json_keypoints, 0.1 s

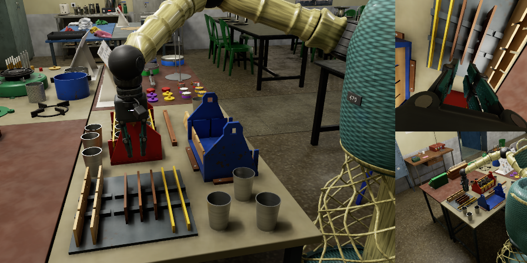R 823 -30 938, -1 -1 -100, 100 0 -1, 22. Base. Camera 808 785 1337, -17 -90 -41, -98 20 -1
{"arm": {"points": [824.1, -29.0, 1058.2, 801.8, -30.1, 938.5, 843.7, -30.1, 938.0]}, "base": [0.0, 0.0, 0.000]}

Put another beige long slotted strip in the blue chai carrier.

{"arm": {"points": [874.3, 7.1, 1055.0, 853.5, 6.0, 934.9, 895.5, 6.1, 935.0]}}
